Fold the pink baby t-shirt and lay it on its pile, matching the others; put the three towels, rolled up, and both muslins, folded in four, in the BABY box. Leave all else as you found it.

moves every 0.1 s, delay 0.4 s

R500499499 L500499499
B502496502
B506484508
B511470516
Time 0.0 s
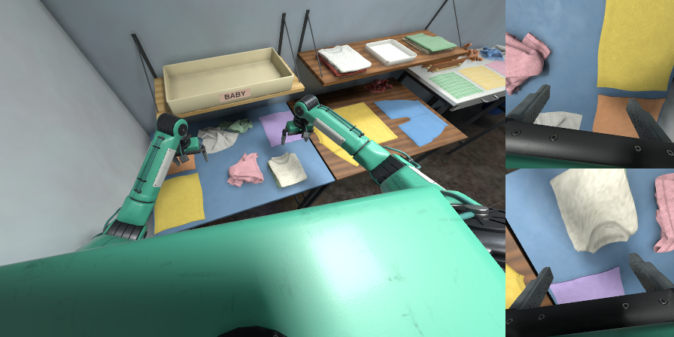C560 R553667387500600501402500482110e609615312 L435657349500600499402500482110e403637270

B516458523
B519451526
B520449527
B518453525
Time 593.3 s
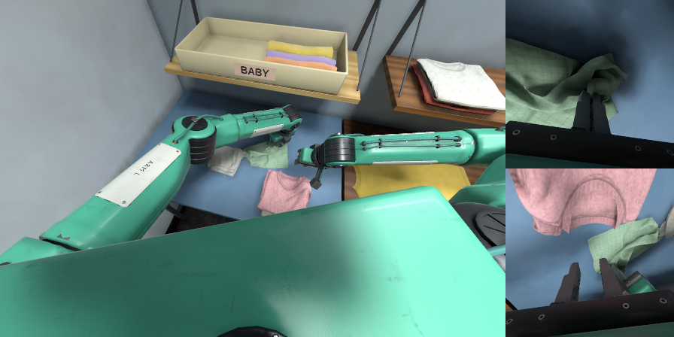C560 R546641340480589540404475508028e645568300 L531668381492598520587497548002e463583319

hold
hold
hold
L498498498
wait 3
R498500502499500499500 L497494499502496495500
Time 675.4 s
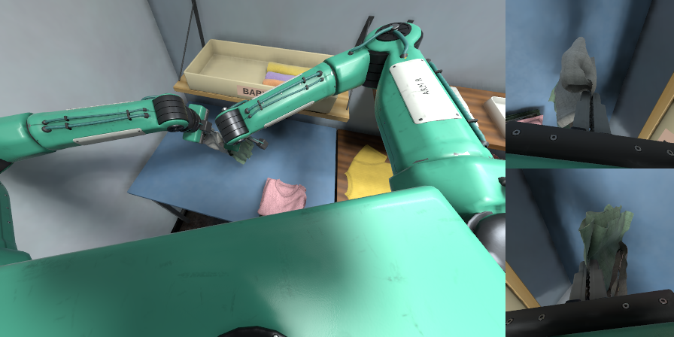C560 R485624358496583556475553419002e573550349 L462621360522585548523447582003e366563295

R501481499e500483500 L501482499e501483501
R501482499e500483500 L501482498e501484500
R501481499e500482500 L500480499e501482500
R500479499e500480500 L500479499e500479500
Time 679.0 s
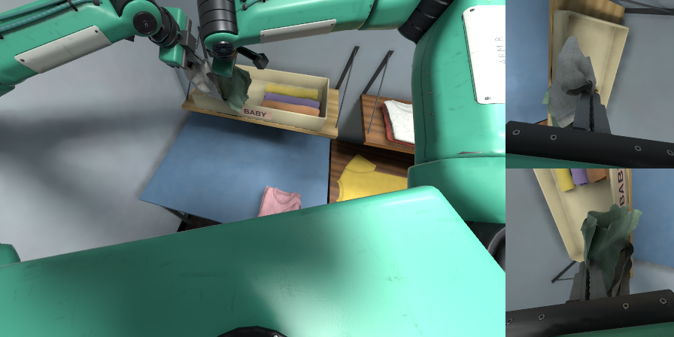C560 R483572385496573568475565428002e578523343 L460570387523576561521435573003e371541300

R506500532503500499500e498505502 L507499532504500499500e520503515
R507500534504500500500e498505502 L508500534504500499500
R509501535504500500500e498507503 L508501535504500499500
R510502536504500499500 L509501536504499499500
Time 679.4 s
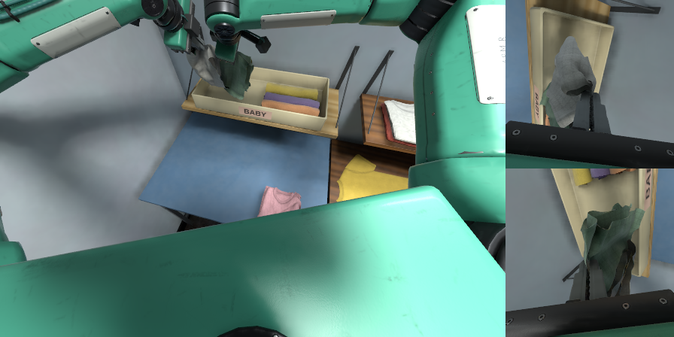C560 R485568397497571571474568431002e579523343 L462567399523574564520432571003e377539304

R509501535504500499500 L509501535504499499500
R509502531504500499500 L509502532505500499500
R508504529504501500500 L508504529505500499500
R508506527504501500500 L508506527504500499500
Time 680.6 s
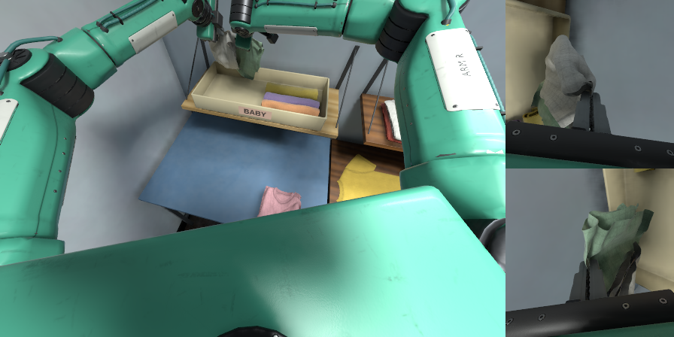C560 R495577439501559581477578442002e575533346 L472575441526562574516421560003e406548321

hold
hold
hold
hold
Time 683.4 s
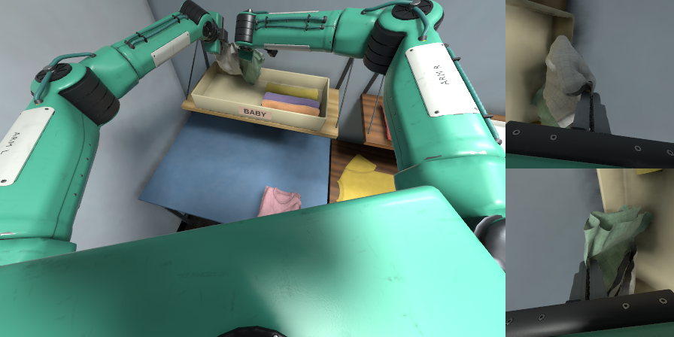C560 R497589444501558581477579443002e573540347 L474588446526561575516421559003e413555323

R495513482493499502500 L495513482493501502500
R495514483493499501500 L495514483493501502500
R496514484493499501500e497505501 L496515484493500502500
R496514484492499502500e497504501 L496515483492500503500
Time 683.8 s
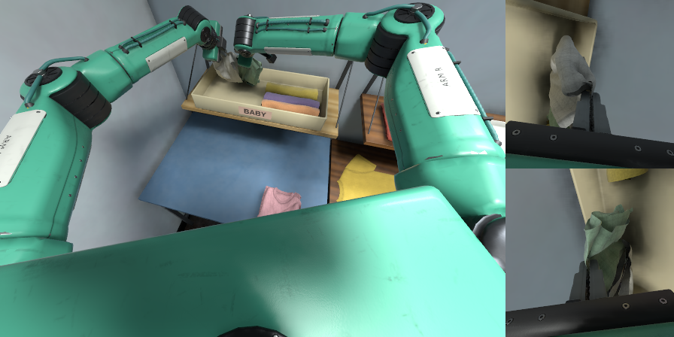C560 R495594437498566575475573436002e574542347 L472593439524568569518427566003e409556322

R496513485493499502500 L496514484493500502500
R498508490496499501500 L498508489496500501500
hold
R500499499499500500500
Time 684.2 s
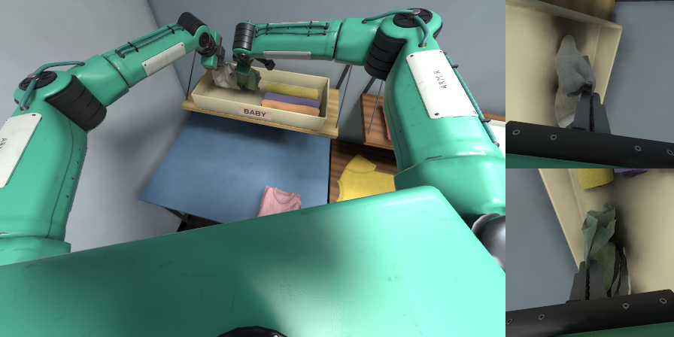C560 R493600430496573568474565428002e575544347 L470600432522576561521435573003e405557321

L500499499
hold
R500499498
R499499497 L499499497499500500500
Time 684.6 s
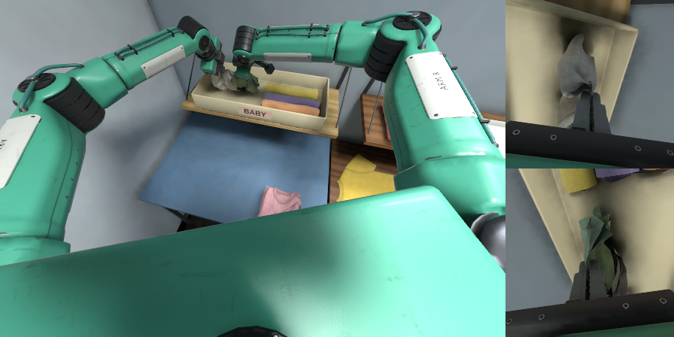C560 R492603427494577564474560425002e576545347 L469604429521580557522440577003e404558320

R498502491497500501500 L498503490496500501500
R496506485493499502500 L496507484493500502500e501496501
R496507482491499503500 L495509482491500503500e502497500
R496507483491499502500 L495508482491500503500
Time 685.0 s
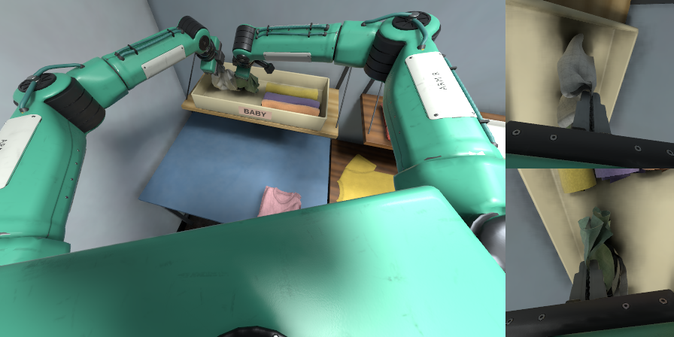C560 R492604427494577563474560424002e576545347 L469604429521580557522440577003e404558320

R496508484491499502500 L496510483491501502500
R496511485491499502500 L496512484491501502500
R497509487491499503500 L497511486491500503500
R497510487491499503500 L497512486491500503500
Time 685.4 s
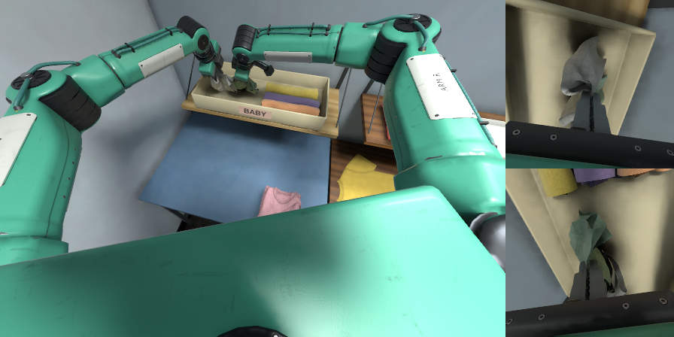C560 R491607422491583555473551418002e577546347 L467608423518586548524449583003e403557320

R498511487491499502500 L497512487491500503500
R497511487491499502500 L497512488491500503500
R496512489491499502500 L497512489491500502500
R497512491492499502500 L498512491491500502500
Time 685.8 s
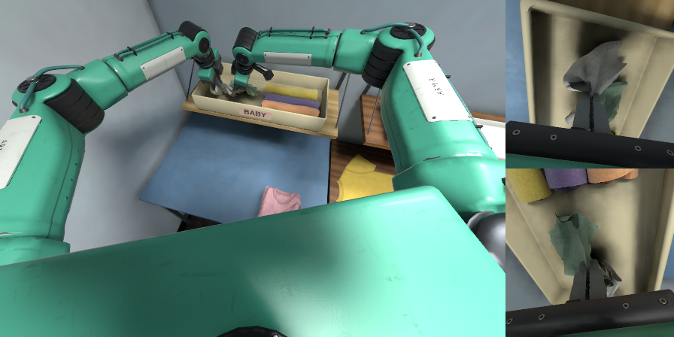C560 R489612416487589543473539412002e577549347 L466613417515592536526461588003e404558320

R498511492492499503500 L498513493492500502500
R499511493493499503500 L498513494493500502500
R500511495494499502500 L499513494494500502500
R499511496494499501500 L500511495494500502500
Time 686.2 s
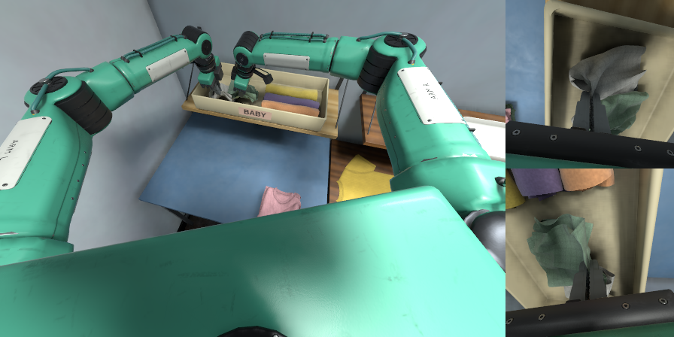C560 R488618412484594531473526407002e577553348 L464619413512597523527475593003e407560321

R499506497 L500507496
L499501498
R500499498
hold
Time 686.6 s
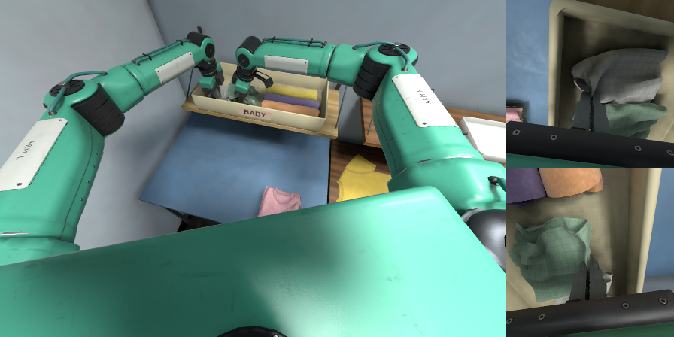C560 R487623409480596520474515404002e576557347 L464625411509599512528486595003e412563322

hold
hold
R500501499499500500500 L500501499499500501500
R501502498498500500500 L499503498497500501500
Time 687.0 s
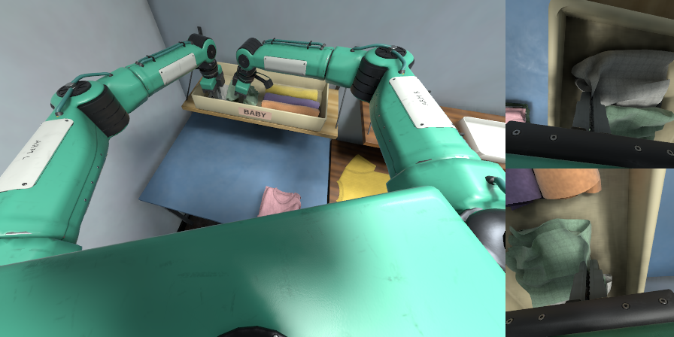C560 R487624409480596518475513404002e576559348 L464626411508599510528488595003e414563323

R501503498497500500500 L499504498496501501500
R501503498497500499500 L499503498497501501500
hold
hold
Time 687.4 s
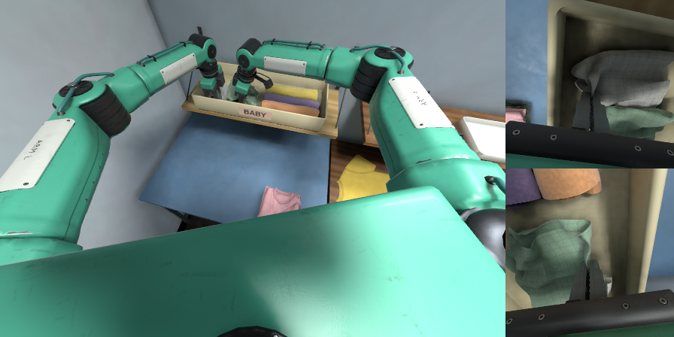C560 R487625409480596517475512404002e575559348 L464627411508599509528489595003e415563323

hold
hold
hold
R500499499500500500515 L500499499500500500514
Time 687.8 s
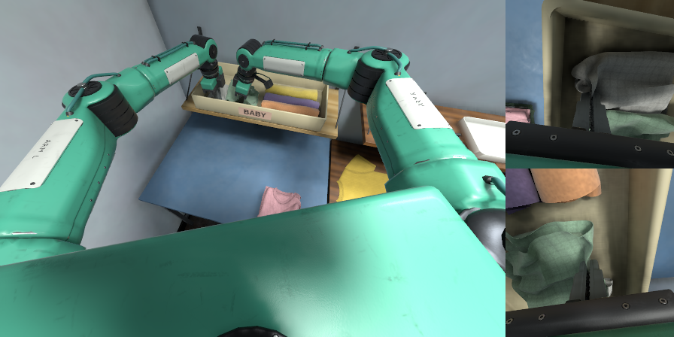C560 R487626409481597514475509404003e574560348 L463628411507600505529493595003e418564323

hold
hold
hold
hold
hold
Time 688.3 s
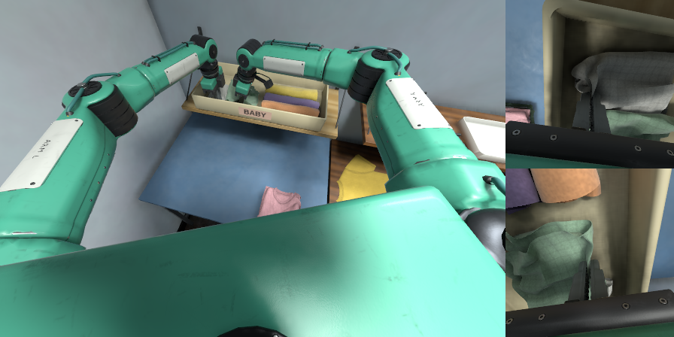C560 R488626409481597514475509404015e574560348 L463628411507600505529493595009e418564324

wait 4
L499499497
hold
hold
hold
R499499493498499501500 L499498495498500500500
R497498488496499501500e498500500 L498497492496500501500
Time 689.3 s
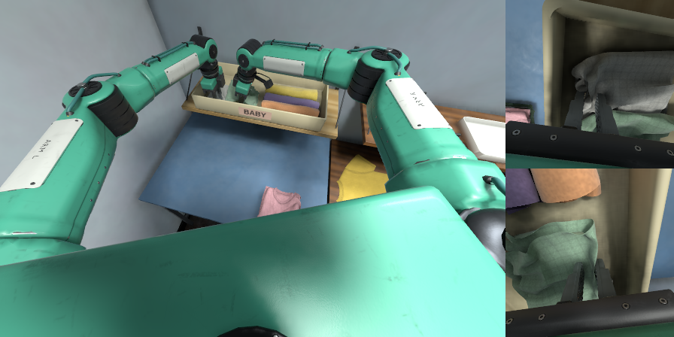C560 R487626409481597514475509404018e574560348 L463628411507600505529493595017e418564324

R497497488497500501500 L498496493497500501500e508498502
R497494491498500501500 L499495495498500501500e508496501
R500490496500500500500 L499490497500500500500e505493502
R502486499502500500500 L499487498501500499500e500496499
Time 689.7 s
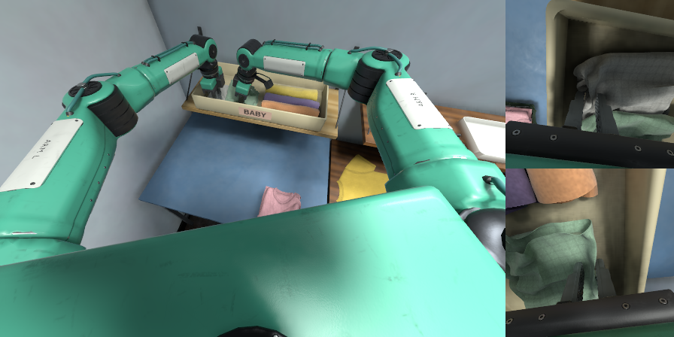C560 R487626407480597512475507403018e574560348 L463628410507600503529495596017e418564324

R503479500503500500500 L499479500504500498500e493493498
R504474500505500499500 L500475500505500498500
R506472501506501499500 L498473501506499497500
R507472502506501499500 L499473502507500497500
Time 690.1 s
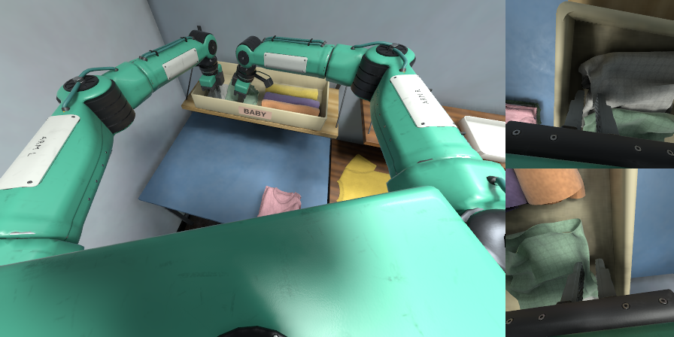C560 R487622405479597511475505403018e575558348 L462625409506600501529497596017e418561324

R510475502507501500500 L499475504507500497500
R512477501507501500500 L500477505508500496500
R515479501508501500500 L499478505509500496500
R517478501510500500500 L498478506510500496500e487493496
